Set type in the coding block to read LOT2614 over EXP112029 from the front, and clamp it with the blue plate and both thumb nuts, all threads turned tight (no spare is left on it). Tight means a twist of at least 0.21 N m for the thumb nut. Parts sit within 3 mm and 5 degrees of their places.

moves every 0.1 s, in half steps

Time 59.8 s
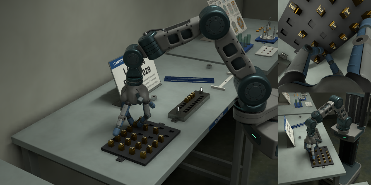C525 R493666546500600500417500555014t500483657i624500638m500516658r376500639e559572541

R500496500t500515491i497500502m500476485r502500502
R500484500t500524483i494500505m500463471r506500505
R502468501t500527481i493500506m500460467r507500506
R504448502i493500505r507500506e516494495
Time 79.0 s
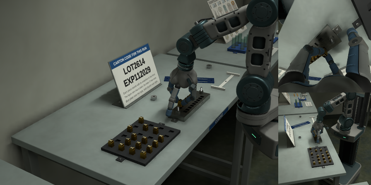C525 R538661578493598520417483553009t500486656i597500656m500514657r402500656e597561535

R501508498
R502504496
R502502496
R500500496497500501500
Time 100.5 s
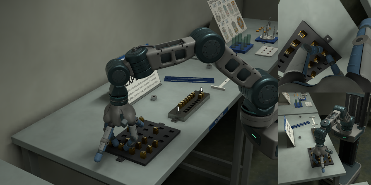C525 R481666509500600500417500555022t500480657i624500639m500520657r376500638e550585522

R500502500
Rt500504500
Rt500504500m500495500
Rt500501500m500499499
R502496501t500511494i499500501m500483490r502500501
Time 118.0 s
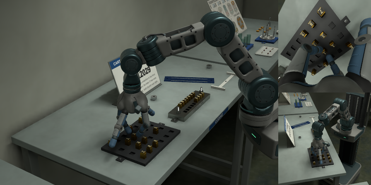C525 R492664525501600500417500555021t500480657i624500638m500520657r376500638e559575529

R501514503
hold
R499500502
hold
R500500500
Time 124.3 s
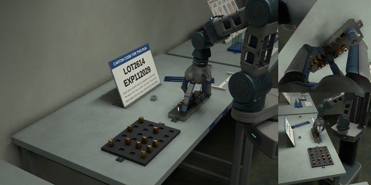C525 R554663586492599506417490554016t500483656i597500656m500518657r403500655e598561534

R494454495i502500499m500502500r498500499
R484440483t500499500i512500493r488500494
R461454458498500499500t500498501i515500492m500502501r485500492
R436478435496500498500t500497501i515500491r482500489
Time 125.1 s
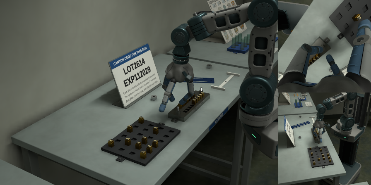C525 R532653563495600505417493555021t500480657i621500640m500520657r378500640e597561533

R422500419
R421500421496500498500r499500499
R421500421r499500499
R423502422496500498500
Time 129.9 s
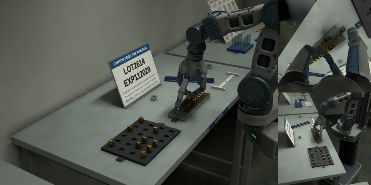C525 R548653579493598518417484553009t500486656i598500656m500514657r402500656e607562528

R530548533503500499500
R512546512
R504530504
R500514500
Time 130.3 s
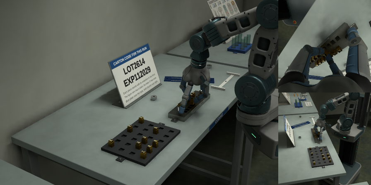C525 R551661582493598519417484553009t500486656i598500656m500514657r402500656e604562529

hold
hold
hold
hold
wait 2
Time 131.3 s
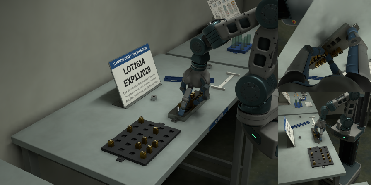C525 R551663581493598520417483554009t500486656i598500656m500514657r402500656e604562530

hold
R502500496496500498500
R500502500490500497500
R501504503486500497500
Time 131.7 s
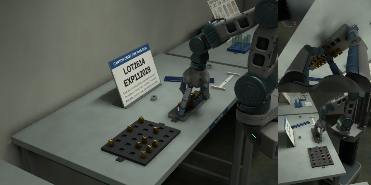C525 R551663581494598516417485554009t500486656i598500656m500514657r402500656e603562530

R500506504488498496500t500524484i499500500m500459465
R498506504492500494500
R499504502
R499504502498500499500
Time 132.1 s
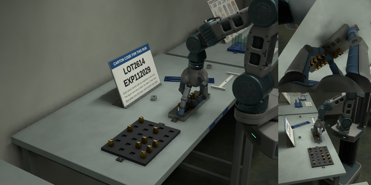C525 R551664582497599512417490555009t500486656i597500656m500514657r402500655e599561533

hold
hold
Rt500519489m500467476
R500504500t500507497m500488494r501500500
Rt500499500m500501500r501500500
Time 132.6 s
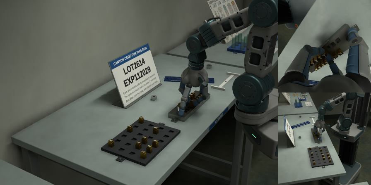C525 R551664582496599513417490555010t500486656i597500656m500514657r401500655e599561533

Rt500497500m500503500r501500500
R500494500t500497499m500503499r500500501
R500478500r501500501
R491456496
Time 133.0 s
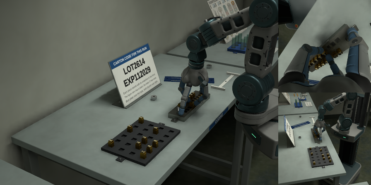C525 R551662582496599512417490555017t500482656i597500656m500518657r401500655e600561532

R478442487497500501500t500499501i510500495m500502500r491500495
R448456465496500498500i515500492r484500490
R419480447495500497500t500498502i515500491m500502501r482500489
R404496437495500497500i514500490r483500488
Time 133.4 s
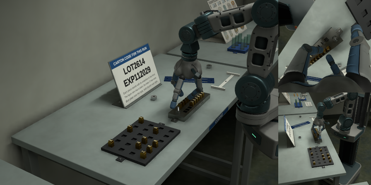C525 R541653575497599510417492555020t500481657i609500650m500519657r389500648e599561533

R404500437494500499500i513500490r488500491
R405502435i511500492e436508508
R405502435496498500500r496500496
R405502435494498499500i504500497
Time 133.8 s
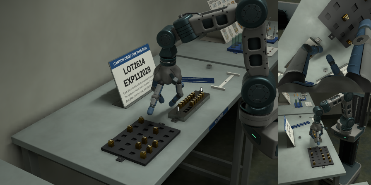C525 R521653561499600507417495555022t500480658i622500640m500520658r378500640e586563536

R403500439493500501500r498500499
R403502439493500501500
R405502435493500501500
R408508439493500501500
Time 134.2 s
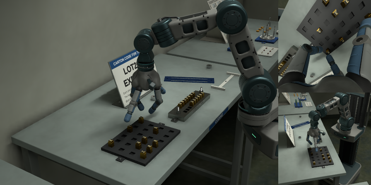C525 R501653547500600503417499555022t500480658i624500638m500520658r376500638e569568537

R414518444
R441542462497500501500
R470562480497500501500
R489556495
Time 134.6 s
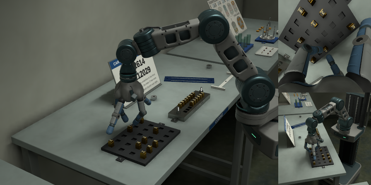C525 R488661539501600501417500556022t500480658i624500638m500520658r376500638e557575536

R497536501
R500516500
hold
hold
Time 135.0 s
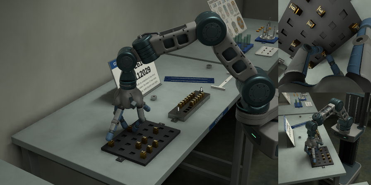C525 R488666538500600500417500556022t500480658i624500638m500520658r376500638e555576536

hold
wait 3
R499502502t500506500m500495500
hold
Rt500506500m500495500
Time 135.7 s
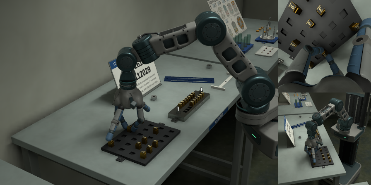C525 R488666539500600500417500556014t500484658i624500638m500517658r376500638e555576537

Rt500501500
Rt500511494i499500501m500483491r501500501
R500496500t500521486i496500504m500468478r504500504
R500486500t500529479i493500506m500459466r507500506
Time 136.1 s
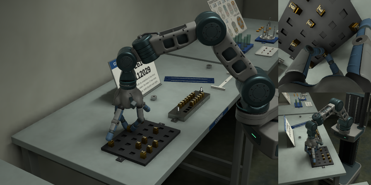C525 R488666539500600500417500556010t500487657i622500640m500515657r378500640e555576537

R500470500t500527481i493500506r507500506
R502452501i493500506m500459467r507500506
R506438505i493500505r507500505
R532442520502500501500i493500505r507500505
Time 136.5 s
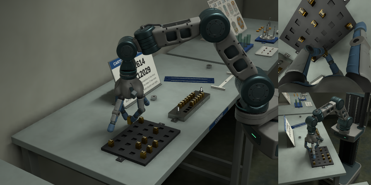C525 R489655540500600500417500556009t500487656i613500647m500515657r386500647e558573537

R561454539506500501500i494500504r506500505
R584474551508500502500i493500505r507500505e579466490
R592492557510500503500
R594500558510498503500i495500503m500459466r501500501
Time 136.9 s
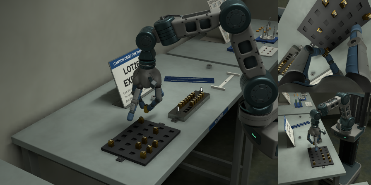C525 R506651550497600506417494555009t500487656i607500652m500515657r393500652e574566536

R595500561511500501500i501500500r498500499
R595500561509500500500
R594500558508500502500i501500499
R593500560510500503500i501500499
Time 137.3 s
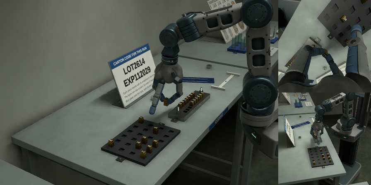C525 R526651563495599511417490555009t500487656i607500652m500515657r391500651e591562534

R595502561511500501500
R596504559511500501500t500526483i498500501
R590510556509500500500i496500502
R568530543507500499500
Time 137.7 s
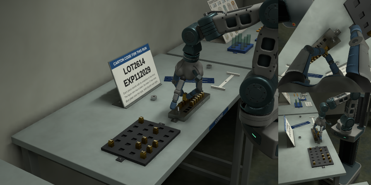C525 R545652575493598517417485554009t500487656i605500652m500515657r391500650e605561529

R540548527504502500500i496500502
R518546513i496500502
R507532504i496500502
R502516501
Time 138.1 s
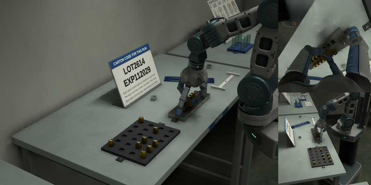C525 R548661578493598519417484554009t500487656i601500654m500515657r391500650e604561529

Ri496500502
R500500500
hold
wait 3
R500506500502498501500
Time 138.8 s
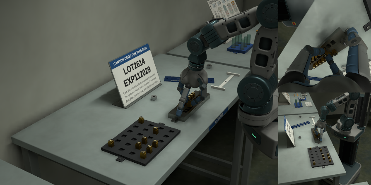C525 R548661578493598519417484554009t500487656i598500656m500515657r391500650e604561530

R501512498
hold
R500502496e497500492
Rt500525483m500458465
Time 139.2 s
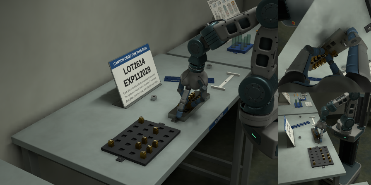C525 R548663577493598519417483553009t500487656i598500656m500515657r391500650e603561529

R503502495498500499500
R499504502492500498500
R498504504486500497500
R498504504488500496500
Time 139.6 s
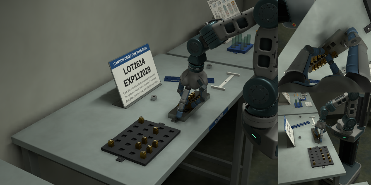C525 R548663577494599515417487554009t500487656i598500656m500515657r391500650e601561530

R498506504494500495500
R498504504497500496500
R499500502
hold
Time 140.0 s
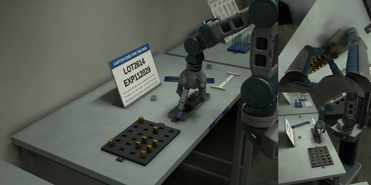C525 R548664578496599511417490554009t500487656i598500656m500515657r391500650e599561532

hold
R500502500t500513493m500476485
Rt500499500m500499500
R500502500t500498500m500502500
Rt500496500m500504500
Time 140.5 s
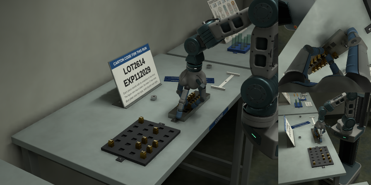C525 R548664578496599512417490554013t500484657i598500656m500516658r391500650e599561532

R500492500t500498499
R498480499
R495460497
R486446493t500499501i511500494m500501500r494500495
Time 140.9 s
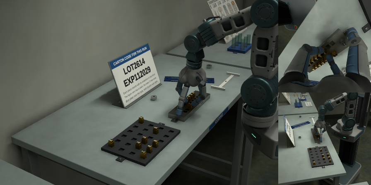C525 R548660577496599512417490554018t500483656i598500656m500519657r391500650e601561531

R458454481496500498500t500498501i515500491m500501500r489500492
R427474468495500497500t500498501i520500487m500501500
R408490461493500496500r491500492
R405498457492500498500t500499500i512500491
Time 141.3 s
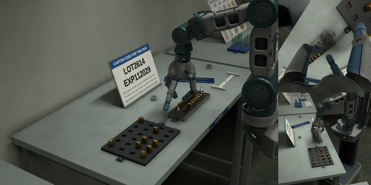C525 R534653571498600509417493555020t500481657i615500645m500520657r381500643e595562534

R405500457494500499500i508500493r495500496
R405502457494500499500r497500497
R403502456494500499500i503500497
R405504457493500501500
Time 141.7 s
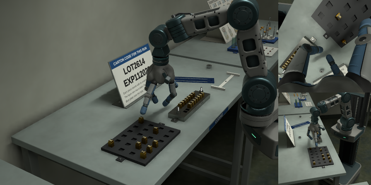C525 R514653562500600505417497555021t500480657i623500639m500520657r377500639e580565538

R412512461493500501500
R423526466493498501500
R450546480
R476558490497500501500
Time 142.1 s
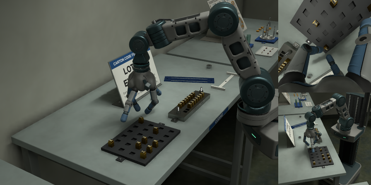C525 R499659555501600501416500555021t500480657i623500638m500520657r376500639e566570540

R495548497i501500500
R500532500
hold
hold
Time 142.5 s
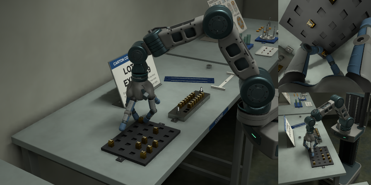C525 R498666554500600500417500555021t500480657i624500638m500520657r376500639e563572541

R499500502
hold
hold
hold
hold
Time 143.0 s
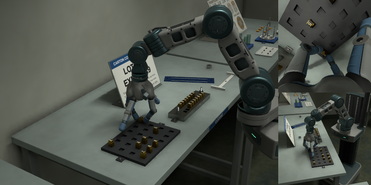C525 R498666554500600500417500555021t500480657i624500638m500520657r376500639e563572541

R500502500t500504500m500495500
hold
R500502500t500504500
Rt500504500m500495500
Rt500505498m500492496
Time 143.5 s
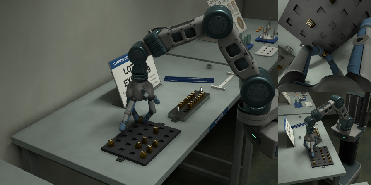C525 R498666554500600500417500555013t500484658i624500638m500516658r376500639e562572541

R500496500t500515491i497500503m500475485r503500502
R500484500t500524483i493500506m500462471r506500505
R502468501t500526481i493500506m500460467r507500506
R502450501i493500506m500460467r507500505
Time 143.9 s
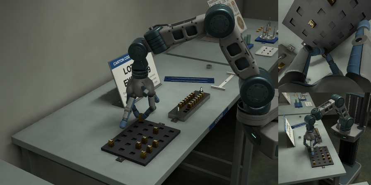C525 R498662554500600500417500555009t500487655i618500643m500514657r382500643e564571541

R509438504t500525484i493500505r507500505
R539442517504500502500i493500505r507500505
R573458528510500503500t500524484i493500505m500459466r507500505
R597476535512500504500i493500505r507500505
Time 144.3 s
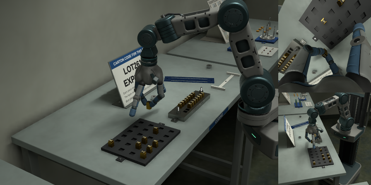C525 R508651559498600504417496555009t500486655i611500649m500514657r390500649e574566539

R604492538512500504500i493500505r507500504e591478469
R607500542513500502500r507500504
R609502541514500503500i498500501r507500504
R607502542514500503500i503500498r507500504
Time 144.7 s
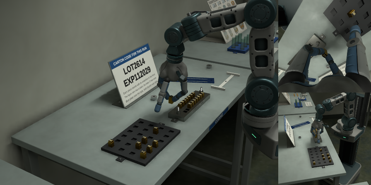C525 R531651568494599513417488554009t500486655i605500653m500514657r398500654e594562533

R603508540514500503500
R579530530511500501500t500524484i500500499
R551550519
R522548509503502499500
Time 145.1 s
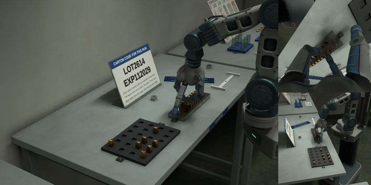C525 R545658573493598518417484553009t500486655i606500652m500514657r402500656e604561528

R509534504i494500503
R503516499i492500504
R500506500
hold
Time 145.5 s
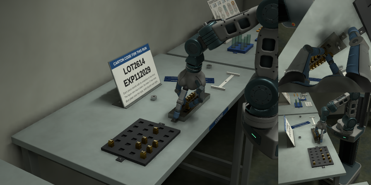C525 R545661573493598519417484554009t500486655i599500655m500514657r402500656e603561529

hold
hold
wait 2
R500506500504498504500
R501510498507498508500t500524485m500459465
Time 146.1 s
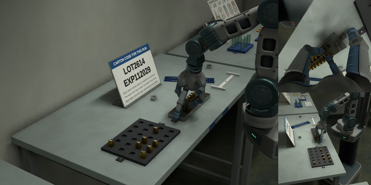C525 R545662573491597521417481553009t500486655i598500655m500514657r402500656e604561529

R502506496
R502502496
R499502497
R502502496498498499500
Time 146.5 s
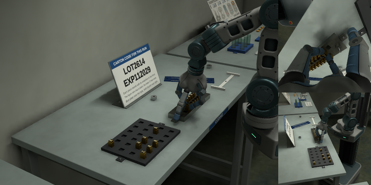C525 R545663573490597522417479553009t500486655i598500655m500514657r402500656e605561528

R500502500492498498500
R500502504486500497500
R499504506487500496500
R498506504494500495500
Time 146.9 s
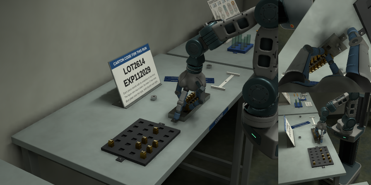C525 R545663573492599514417485554009t500486655i598500655m500514657r402500656e602561530

R499504502497500496500
R499502502
R499502502
hold
Rt500518489m500467475
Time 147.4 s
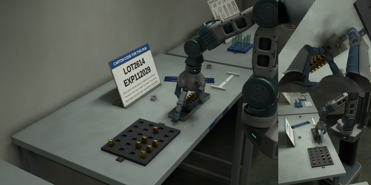C525 R545664573493599514417487554009t500486655i598500655m500514657r401500655e601561531

R499504502t500506497m500488493
Rt500499500m500501500r501500500
R500504500t500497500m500503500r501500500
hold
R501494503r501500501
